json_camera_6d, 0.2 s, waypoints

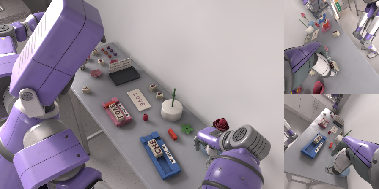R 193 191 802, -2 70 71, -45 -64 62, 24, tips 15 20 124, 15 75 125, 6 43 74, -10 40 66. L -313 -152 1280, -2 70 71, -68 -53 51, 14, tips 15 -28 125, 15 -69 125, 6 -44 74, -10 -40 66. Base. Camera 1718, 1 -70 -72
{"right": {"position": [0.193, 0.191, 0.802], "rotation": [-0.891, 0.310, -0.331, -0.453, -0.643, 0.617], "gripper": 0.024, "thumb": [0.015, 0.020, 0.124], "index": [0.015, 0.075, 0.125], "middle": [0.006, 0.043, 0.074], "ring": [-0.010, 0.040, 0.066]}, "left": {"position": [-0.313, -0.152, 1.280], "rotation": [-0.734, 0.475, -0.485, -0.678, -0.533, 0.506], "gripper": 0.014, "thumb": [0.015, -0.028, 0.125], "index": [0.015, -0.069, 0.125], "middle": [0.006, -0.044, 0.074], "ring": [-0.010, -0.040, 0.066]}, "base": [0.000, 0.000, 0.000]}

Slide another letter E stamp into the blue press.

{"right": {"position": [0.193, 0.191, 0.802], "rotation": [-0.891, 0.310, -0.331, -0.453, -0.643, 0.617], "gripper": 0.024, "thumb": [0.015, 0.020, 0.124], "index": [0.014, 0.074, 0.125], "middle": [0.006, 0.043, 0.074], "ring": [-0.010, 0.040, 0.066]}, "left": {"position": [-0.313, -0.152, 1.280], "rotation": [-0.734, 0.476, -0.484, -0.679, -0.533, 0.505], "gripper": 0.013, "thumb": [0.015, -0.029, 0.124], "index": [0.015, -0.068, 0.125], "middle": [0.006, -0.043, 0.074], "ring": [-0.010, -0.040, 0.066]}, "base": [0.000, 0.000, 0.000]}
